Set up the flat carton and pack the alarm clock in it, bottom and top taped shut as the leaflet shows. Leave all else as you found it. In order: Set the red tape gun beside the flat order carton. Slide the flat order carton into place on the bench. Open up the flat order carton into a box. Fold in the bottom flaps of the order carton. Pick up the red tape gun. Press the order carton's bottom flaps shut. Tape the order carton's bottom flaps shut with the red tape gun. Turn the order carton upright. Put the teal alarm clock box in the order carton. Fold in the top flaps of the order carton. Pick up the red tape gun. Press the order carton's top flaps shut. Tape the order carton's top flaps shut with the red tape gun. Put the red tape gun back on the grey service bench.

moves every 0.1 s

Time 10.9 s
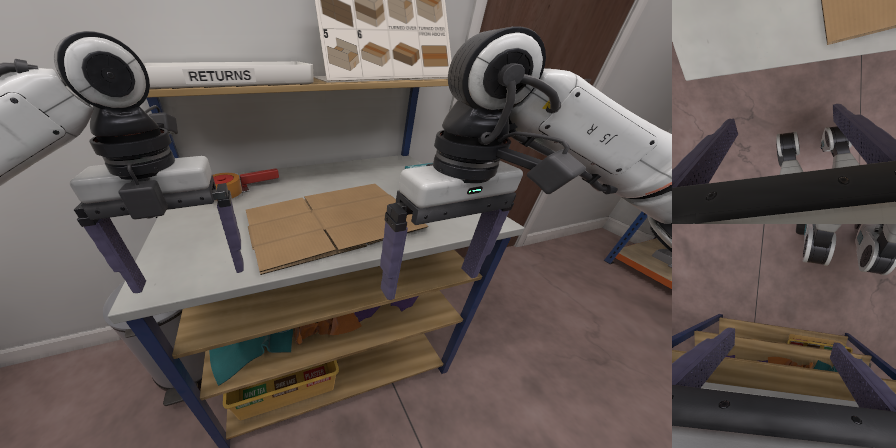C534 R539574318500600500405500469128e605540308 L449575320500600500595500531128e405539269 E483534

hold
R500498500 L500498500
R500492500e500492500 L500492500e500492500
R500485500e500484500 L500485500e500485500
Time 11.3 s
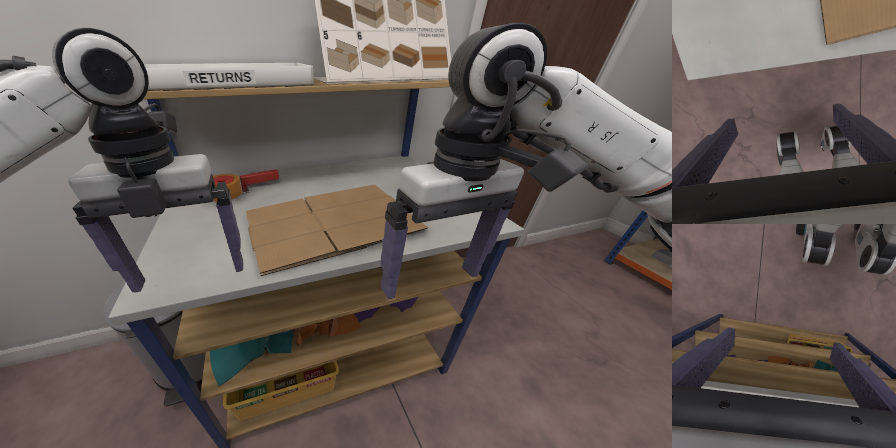C534 R539574318500600500405500469128e605541308 L449574320500600500595500531128e405540269 E483534

R500479500e500479500 L500479500e500479500
R500475500e499477500 L500475500e501476501
R500475500e499478501 L500475500e501477501
R500477500e499479500 L500477500e500478501
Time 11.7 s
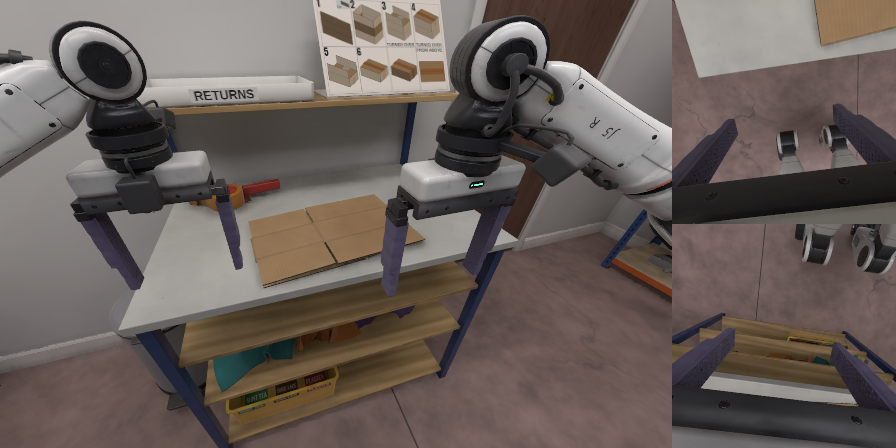C534 R539572318500600500405500469128e605540308 L449573320500600500595500531128e405539269 E483534

R500478500e500478500 L500478500e500478500
R500478500e500478500 L500478500e500478500
R500478500e500478500 L500478500e500478500
R500479500e500478500 L500479500e500478500
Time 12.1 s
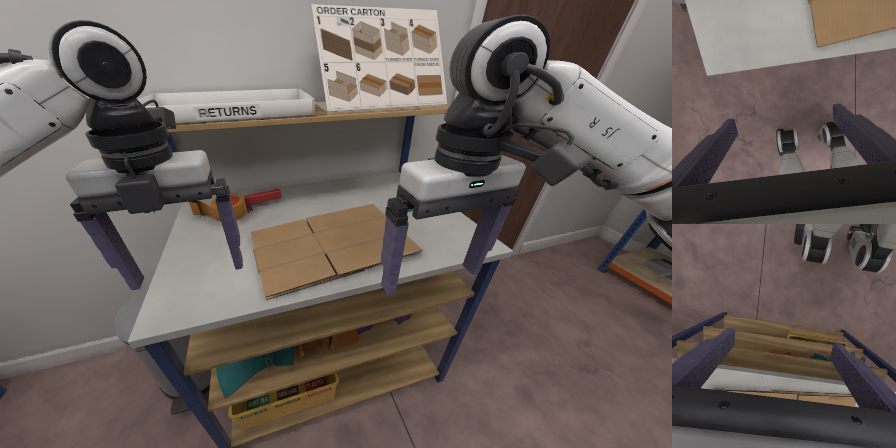C534 R539572318500600500405500469128e605539308 L449573320500600500595500531128e405538269 E483534

R500480500e501478500 L500480500e500479500
R500482500e501479499 L500482500e499480500
R500486500e502483499 L500486500e498483499
R500493500 L500493500
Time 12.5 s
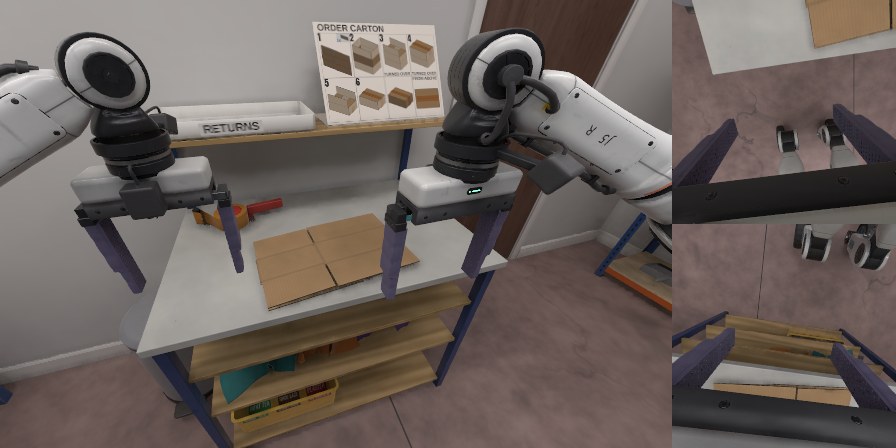C534 R539575318500600500405500469128e605541308 L449575320500600500595500531128e405540269 E483534

L500499500
hold
hold
hold
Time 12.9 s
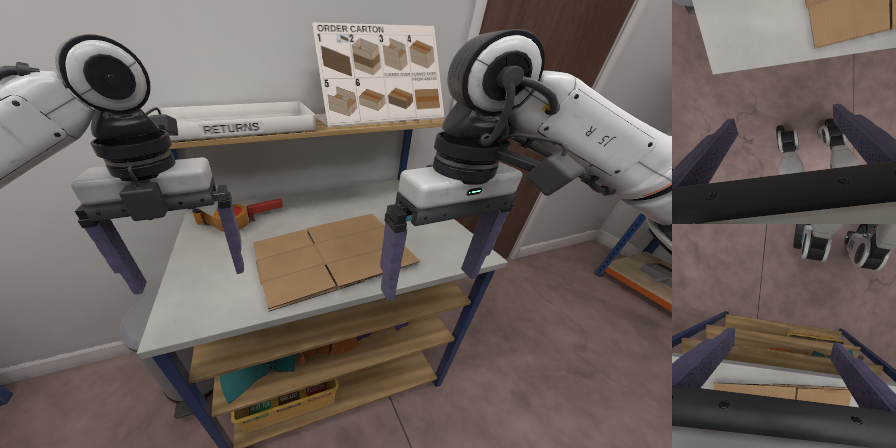C534 R539574318500600500405500469128e605540308 L449575320500600500595500531128e404539269 E483534

hold
R500500500 E504509
E511521
E514528
E511522
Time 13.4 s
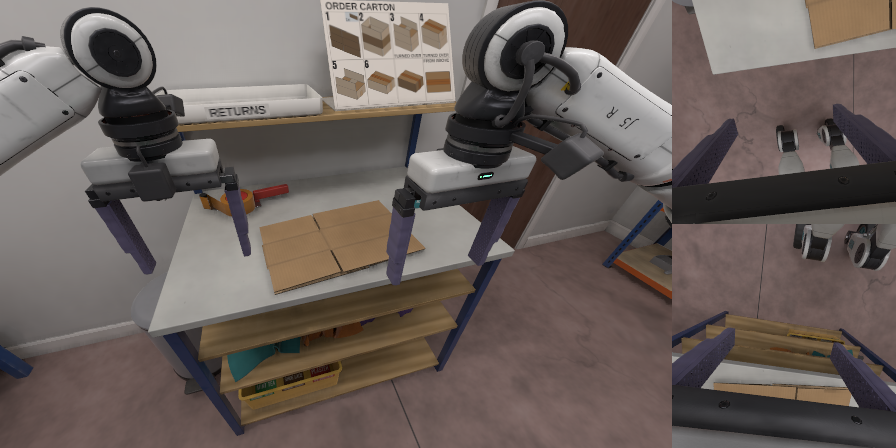C537 R542573317500600500404500472128e608539305 L452574323500600500596500527128e406538272 E485538

hold
hold
hold
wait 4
B500500495
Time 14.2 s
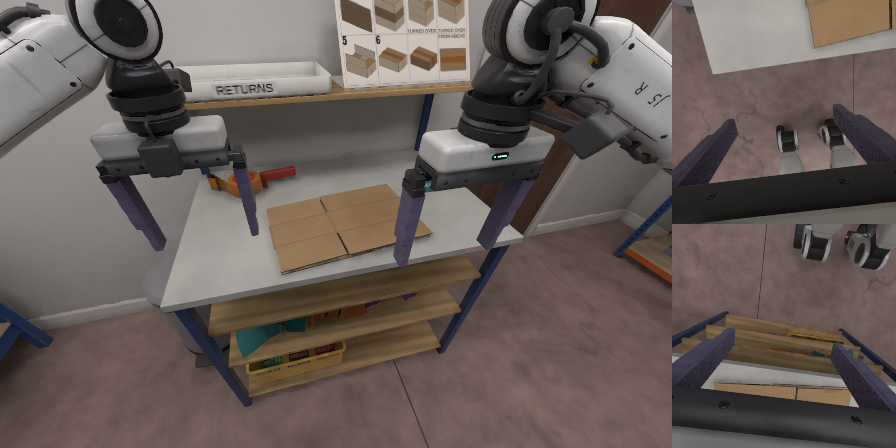C540 R544572317500600500403500474128e610538303 L454573324500600500597500525128e407537275 E486540

B500500486
B500500476
R501500500 B500500468
L501500500 B500500460
